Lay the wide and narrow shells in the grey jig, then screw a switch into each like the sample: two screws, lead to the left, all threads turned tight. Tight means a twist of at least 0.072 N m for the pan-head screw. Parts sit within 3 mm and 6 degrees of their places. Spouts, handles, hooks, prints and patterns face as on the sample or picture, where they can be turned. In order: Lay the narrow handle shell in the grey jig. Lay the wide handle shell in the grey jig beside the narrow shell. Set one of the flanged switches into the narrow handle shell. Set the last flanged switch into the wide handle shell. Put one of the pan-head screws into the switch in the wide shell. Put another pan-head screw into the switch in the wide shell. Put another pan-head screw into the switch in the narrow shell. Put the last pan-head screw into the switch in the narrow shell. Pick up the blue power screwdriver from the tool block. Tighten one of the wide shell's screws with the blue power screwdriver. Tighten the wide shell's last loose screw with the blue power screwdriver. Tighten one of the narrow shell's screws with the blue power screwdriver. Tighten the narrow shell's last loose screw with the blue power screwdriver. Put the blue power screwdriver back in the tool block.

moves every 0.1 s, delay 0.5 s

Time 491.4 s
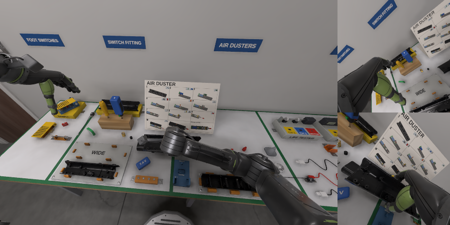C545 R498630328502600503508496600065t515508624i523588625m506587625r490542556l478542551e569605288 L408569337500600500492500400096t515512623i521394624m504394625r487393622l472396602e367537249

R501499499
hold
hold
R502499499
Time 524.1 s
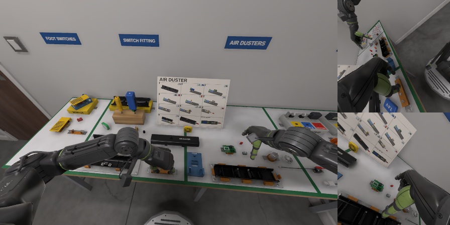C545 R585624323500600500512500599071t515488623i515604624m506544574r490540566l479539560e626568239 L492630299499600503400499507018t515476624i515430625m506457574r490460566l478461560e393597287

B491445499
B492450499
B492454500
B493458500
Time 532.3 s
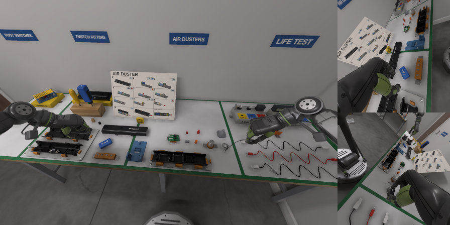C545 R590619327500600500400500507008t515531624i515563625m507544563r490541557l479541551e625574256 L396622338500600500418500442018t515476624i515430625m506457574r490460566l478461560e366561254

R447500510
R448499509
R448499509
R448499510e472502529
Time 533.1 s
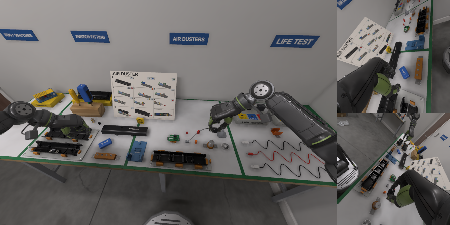C545 R547611336501600500400501507008t515531624i515563625m507545563r490542556l478541551e611579277 L396622338500600500418500442018t515476624i515430625m506457574r490460566l478461560e366561254

R453499508
R459498507
R469498506
R477499504
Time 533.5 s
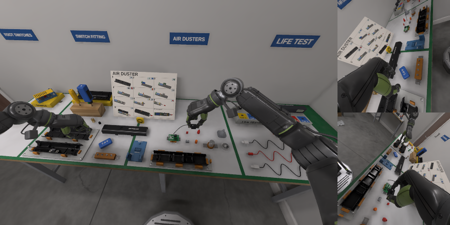C545 R527611340500600499400501508008t515531624i515563625m507545563r490542556l478541551e598580289 L396622338500600500418500442018t515476624i515430625m506457574r490460566l478461560e366560253

R488499501
R497499499
hold
hold
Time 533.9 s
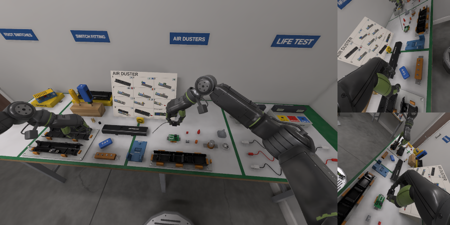C545 R505611344501600499400501508008t515531624i515563625m507545563r490542556l478541551e582580298 L396622338500600500418500442018t515476624i515430625m506457574r490460566l478461560e367560253

R501499499
hold
hold
hold
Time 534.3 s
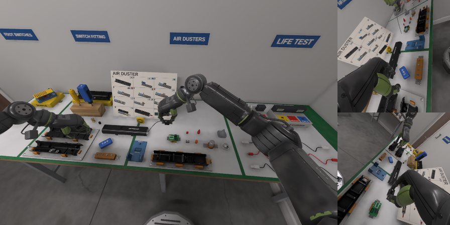C545 R496611346500600500400500508008t515531624i515563625m507545563r490542556l478541551e577580301 L397622338500600500418500442018t515476624i515430625m506457574r490460566l478461560e367560253

hold
B500501500
B500505500
B500510500
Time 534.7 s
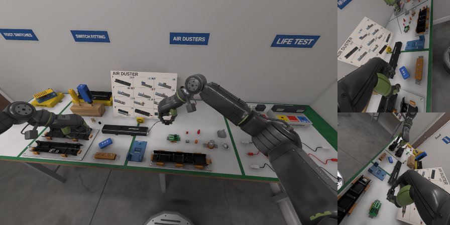C545 R496611346500600500400500508008t515531624i515563625m507545563r490542556l478541551e577580301 L396622338500600500418500442018t515476624i515430625m506457574r490460566l478461560e366560253

B500516500
B500521500
B500526500
B500530501
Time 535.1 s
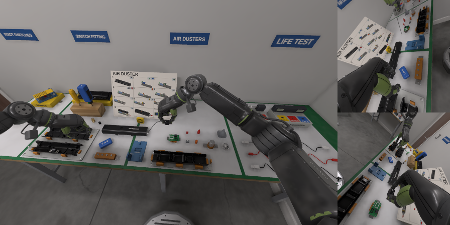C545 R496611346500600500400500508008t515531624i515563625m507545563r490542556l478541551e577580301 L396622338500600500418500442018t515476624i515430625m506457574r490460566l478461560e366560253

B500535501
B500539500
B500542500
B500546501
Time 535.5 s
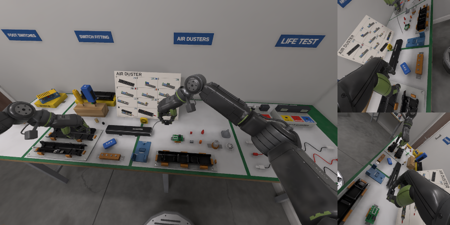C545 R496611346500600500400500508008t515531624i515563625m507545563r490542556l478541551e577580301 L396622338500600500418500442018t515476624i515430625m506457574r490460566l478461560e367560253

B499549501
B499553501
B500555501
B500557501
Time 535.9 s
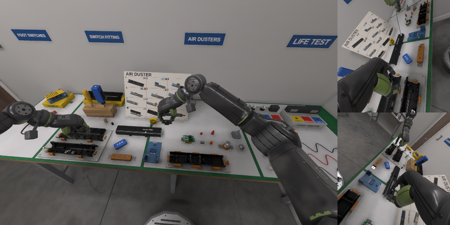C545 R496611346500600500400500508008t515531624i515563625m507545563r490542556l478541551e578580301 L396622338500600500418500442018t515476624i515430625m506457574r490460566l478461560e368560253

B500558500
B500559500
B500560501
B500560501
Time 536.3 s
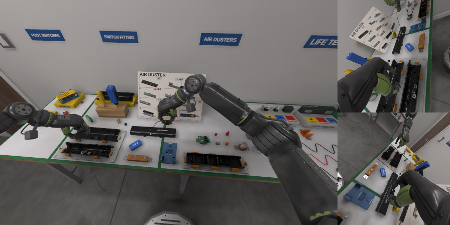C545 R496611346500600500400500508008t515531624i515563625m507545563r490542556l478541551e579580301 L396622338500600500418500442018t515476624i515430625m506457574r490460566l478461560e369560253

B500560501
B499559501
B499557501
B500556500
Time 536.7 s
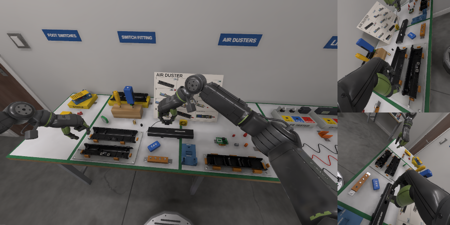C545 R496611346500600500400500508008t515531624i515563625m507545563r490542556l478541551e580580300 L397622338500600500418500442018t515476624i515430625m506457574r490460566l478461560e370560253

B500555500
B500552501
B500548501
B500545501
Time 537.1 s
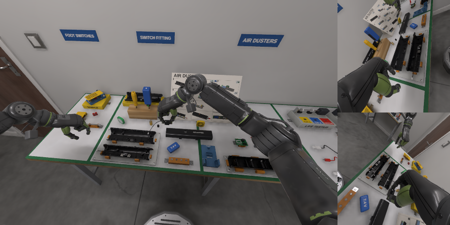C545 R496611346500600500400500508008t515531624i515563625m507545563r490542556l478541551e580580300 L397622338501600500418500442018t515476624i515430625m506457574r490460566l478461560e370560253

B500542500
B500537500
B500533500
B500529501
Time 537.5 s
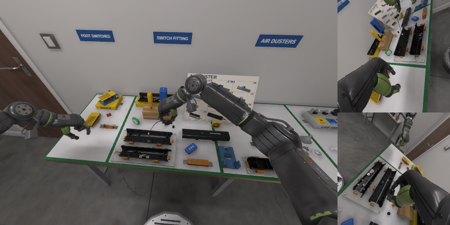C545 R497611346500600500400500508008t515531624i515563625m507545563r490542556l478541551e577580301 L397622338500600500418500442018t515476624i515430625m506457574r490460566l478461560e367560253

B500523501
B500518500
B500514500
B500509500
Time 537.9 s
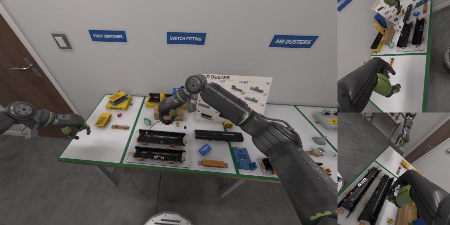C545 R497611346500600500400500508008t515531624i515563625m507545563r490542556l478541551e580580300 L397622338501600500418500442018t515476624i515430625m506457574r490460566l478461560e369560253

hold
hold
hold
hold
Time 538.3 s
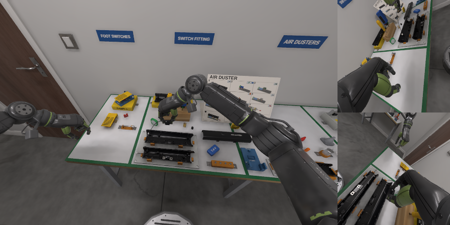C545 R497611346500600500400500508008t515531624i515563625m507545563r490542556l478541551e579580300 L397622338501600500418500442018t515476624i515430625m506457574r490460566l478461560e368560253

hold
hold
R492506498
R487516497
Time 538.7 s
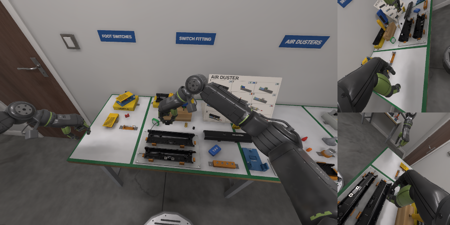C545 R497611346500600500400500508008t515531624i515563625m507545563r490542556l478541551e577580301 L397622338500600500418500442018t515476624i515430625m506457574r490460566l478461560e367560253

R490527497
R498534497
R507538497
R513538498
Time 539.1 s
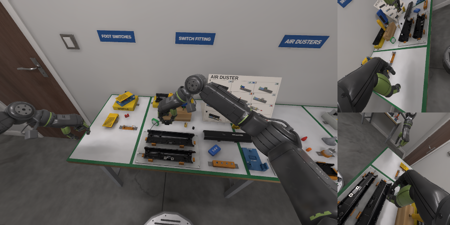C545 R496611346500600500400500508008t515531624i515562625m507545563r490542556l478541551e577580301 L396622338501600500418500442018t515476624i515430625m506457574r490460566l478461560e367560253

R514534498
R511528498
R506522499
R503517499
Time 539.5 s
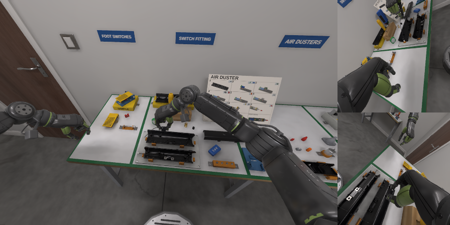C545 R492624345500600500400500508008t515531624i515563625m507545563r490542556l478541551e574585299 L397622338500600500418500442018t515476624i515430625m506457574r490460566l478461560e367560253

R501509499
hold
hold
hold
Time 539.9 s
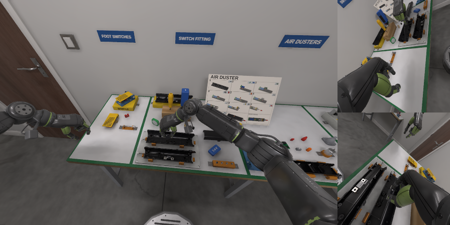C545 R497637345500600500400500508008t515531624i515563625m507545563r490542556l478541551e576592295 L397622338500600500418500442018t515476624i515430625m506457574r490460566l478461560e366560253

hold
hold
R502498499
hold
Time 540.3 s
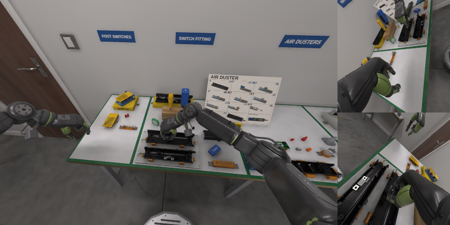C545 R497642345500600500400500508008t515531624i515563625m507545563r490542556l478541551e576594294 L397622338500600500418500442018t515476624i515430625m506457574r490460566l478461560e367560253

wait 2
R504503498501500502500
R507508497501501504500
R509510497501502505500
R508509498501502505500
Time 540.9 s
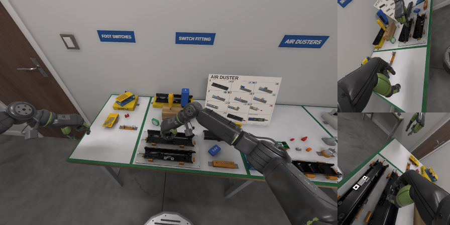C545 R498642345500600500400500508008t515531624i515563625m507545563r490542556l478541551e576594294 L397622338500600500418500442018t515476624i515430625m506457574r490460566l478461560e366560253

R506507498
R503505498
R501503499500500501500
hold
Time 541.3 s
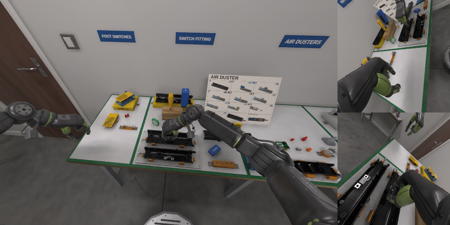C545 R499644345496600501400496509008t515531624i515563625m507545563r490542556l478541551e578596292 L397622338500600500418500442018t515476624i515430625m506457574r490460566l478461560e367560253

hold
hold
R501500498500501500500
R501501498500502500500
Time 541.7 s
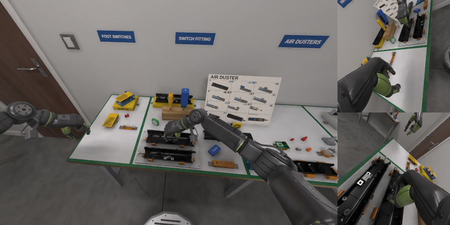C545 R501647344493600501401493510008t515531624i515563625m507545563r490542556l478541551e580599289 L396622338500600500418500442018t515476624i515430625m506457574r490460566l478461560e366560253

R501502498500502500500
R501502499
hold
R501500498
hold
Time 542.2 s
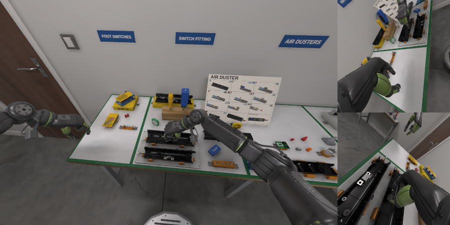C545 R501648344492600501401492511008t515531624i515563625m507545563r490542556l478541551e580599289 L397622338500600500418500442018t515476624i515430625m506457574r490460566l478461560e366560253

R501500498
hold
hold
R501500499
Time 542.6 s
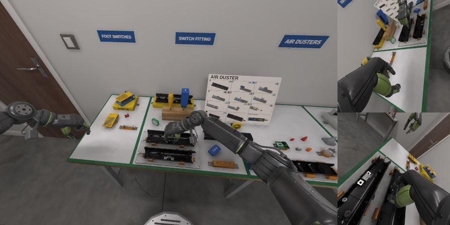C545 R501649344492600501401492513008t515531624i515563625m507545563r490542556l478541551e580600288 L396622338500600500418500442018t515476624i515430625m506457574r490460566l478461560e366560253

R502501500
R502501500500498499500
R502501499500498498500
R501502499500500496500t502512497r500501499e498494505
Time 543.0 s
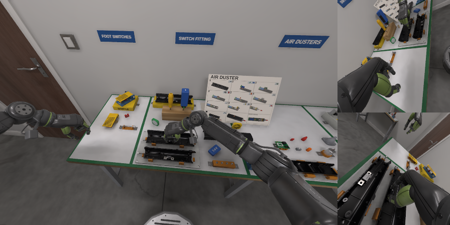C545 R501649344492600501401492513008t515531624i515562625m507545563r490542556l478541551e580600288 L396622338500600500418500442018t515476624i515430625m506457574r490460566l478461560e366560253

R500503499500502495500
R500503499499503495500
R500503499499504496500
R499504499500502497500
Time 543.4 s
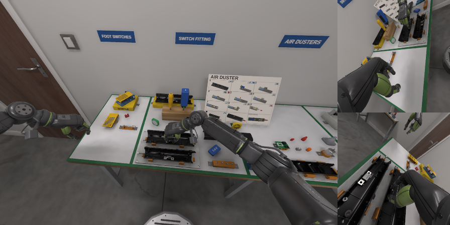C545 R501649344492600501401492511008t515531624i515563625m507545563r490542556l478541551e580600289 L396622338500600500418500442018t515476624i515430625m506457574r490460566l478461560e366560254

R500504499500499498500
R501504499500498499500
R502504498500498500500
hold
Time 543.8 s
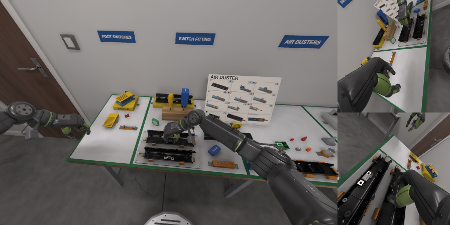C545 R500649344497600501401497513008t515530624i515562625m507545563r490543556l478541551e579598291 L397622338500600500418500442018t515476624i515430625m506457574r490460566l478461560e367561254

hold
hold
R501499498
R501495498
